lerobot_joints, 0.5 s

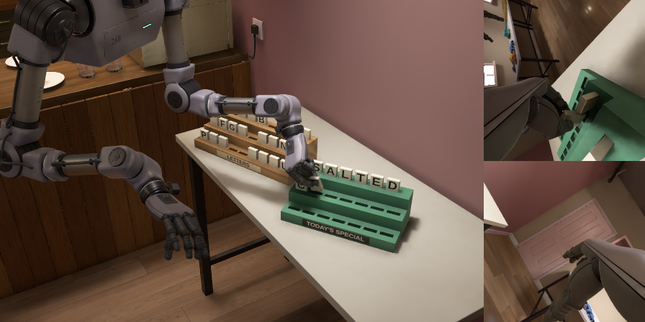R joints -22 16 126 145 50 -150, 422 -327 214, 38 -48 -79, 86 -13 49, 96, tips 15 -12 123, 26 105 124, 5 106 125, -16 106 122, -40 102 103. L joints 2 -6 98 21 -69 -115, 506 190 118, 65 21 -73, 3 95 30, 7, tips 15 -35 125, 21 -58 125, 5 -56 126, -12 -43 55, -28 -40 51. Torso joints 645. Base. Camera 975 -1012 965, -43 74 -52, 87 48 -4
{"right_j1.pos": -22.0, "right_j2.pos": 15.7, "right_j3.pos": 125.9, "right_j4.pos": 144.6, "right_j5.pos": 49.8, "right_j6.pos": -149.8, "right_grip.pos": 100, "right_thumb_x.pos": 15.0, "right_thumb_y.pos": -12.1, "right_thumb_z.pos": 123.1, "right_index_x.pos": 25.9, "right_index_y.pos": 105.4, "right_index_z.pos": 124.4, "right_middle_x.pos": 5.0, "right_middle_y.pos": 106.3, "right_middle_z.pos": 125.3, "right_ring_x.pos": -16.1, "right_ring_y.pos": 106.2, "right_ring_z.pos": 121.7, "right_little_x.pos": -39.7, "right_little_y.pos": 102.0, "right_little_z.pos": 103.2, "left_j1.pos": 1.7, "left_j2.pos": -5.6, "left_j3.pos": 98.0, "left_j4.pos": 20.7, "left_j5.pos": -68.8, "left_j6.pos": -114.7, "left_grip.pos": 8, "left_thumb_x.pos": 15.3, "left_thumb_y.pos": -34.5, "left_thumb_z.pos": 124.5, "left_index_x.pos": 21.4, "left_index_y.pos": -57.7, "left_index_z.pos": 125.3, "left_middle_x.pos": 5.0, "left_middle_y.pos": -56.0, "left_middle_z.pos": 125.6, "left_ring_x.pos": -11.8, "left_ring_y.pos": -43.2, "left_ring_z.pos": 55.4, "left_little_x.pos": -27.8, "left_little_y.pos": -40.4, "left_little_z.pos": 50.5, "t1.pos": 645.5, "forward.pos": 0.0, "left.pos": 0.0, "turn_left.pos": 0.0}

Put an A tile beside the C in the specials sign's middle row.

{"right_j1.pos": -22.0, "right_j2.pos": 15.7, "right_j3.pos": 125.9, "right_j4.pos": 144.6, "right_j5.pos": 49.8, "right_j6.pos": -149.8, "right_grip.pos": 100, "right_thumb_x.pos": 15.0, "right_thumb_y.pos": -12.0, "right_thumb_z.pos": 123.1, "right_index_x.pos": 25.9, "right_index_y.pos": 105.4, "right_index_z.pos": 124.4, "right_middle_x.pos": 5.0, "right_middle_y.pos": 106.3, "right_middle_z.pos": 125.3, "right_ring_x.pos": -16.1, "right_ring_y.pos": 106.2, "right_ring_z.pos": 121.8, "right_little_x.pos": -39.7, "right_little_y.pos": 102.0, "right_little_z.pos": 103.2, "left_j1.pos": 1.9, "left_j2.pos": -6.7, "left_j3.pos": 96.1, "left_j4.pos": 18.6, "left_j5.pos": -68.5, "left_j6.pos": -116.2, "left_grip.pos": 0, "left_thumb_x.pos": 14.3, "left_thumb_y.pos": -44.5, "left_thumb_z.pos": 121.5, "left_index_x.pos": 21.3, "left_index_y.pos": -54.1, "left_index_z.pos": 124.2, "left_middle_x.pos": 5.0, "left_middle_y.pos": -48.5, "left_middle_z.pos": 122.0, "left_ring_x.pos": -11.7, "left_ring_y.pos": -43.2, "left_ring_z.pos": 55.4, "left_little_x.pos": -27.6, "left_little_y.pos": -40.5, "left_little_z.pos": 50.5, "t1.pos": 645.5, "forward.pos": 0.2, "left.pos": 0.1, "turn_left.pos": 0.0}
